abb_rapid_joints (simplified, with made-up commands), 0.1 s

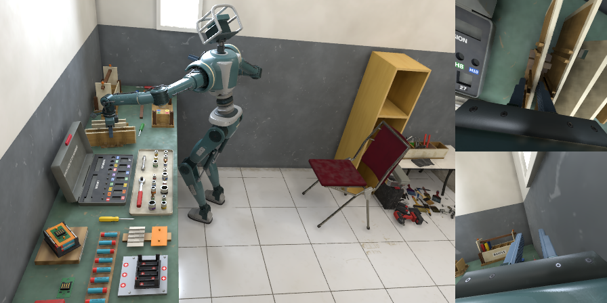R joints -48 48 29 136 -120 -9 -7, 397 -327 287, 94 29 20, 29 -96 0, 31. L joints 76 81 -93 73 93 -74 33, 399 593 82, 0 0 -100, 66 -75 0, 24. Torso joints 416. Base. Camera -745 1898 1143, 26 -79 -56, -92 -39 11
T_ROB_R: MoveAbsJ [-48.0,47.9,29.0,136.5,-120.2,-9.3,-7.4], v10, fine, tool0;
T_ROB_R: g_MoveTo 31.2;
T_ROB_L: MoveAbsJ [76.2,80.9,-92.8,73.1,92.8,-73.6,32.8], v10, fine, tool0;
T_ROB_L: g_MoveTo 24.1;
Set_torso [416.2];
Set_base [0.0,0.0,0.0];

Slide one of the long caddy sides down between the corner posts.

T_ROB_L: MoveAbsJ [76.3,81.0,-92.7,73.2,92.7,-73.7,32.8], v10, fine, tool0;
T_ROB_L: g_MoveTo 0.1;
Set_base [0.0,0.1,0.0];
